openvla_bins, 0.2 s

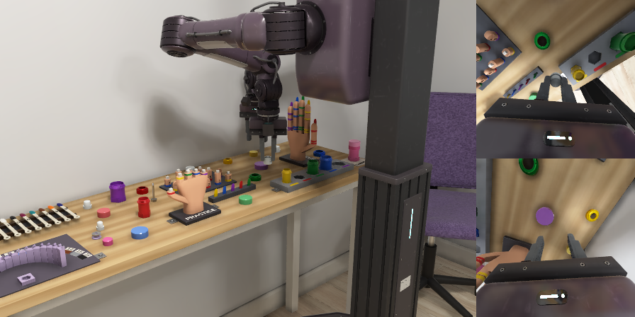R 66 -72 1828, 2 95 31, -93 -10 36, 48. L 91 -6 1618, 1 95 31, 100 0 -4, 21. Base. Camera 1364, -1 -95 -31

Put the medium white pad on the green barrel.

128 128 128 128 128 128 111 167 120 146 128 135 131 42 128 128 128
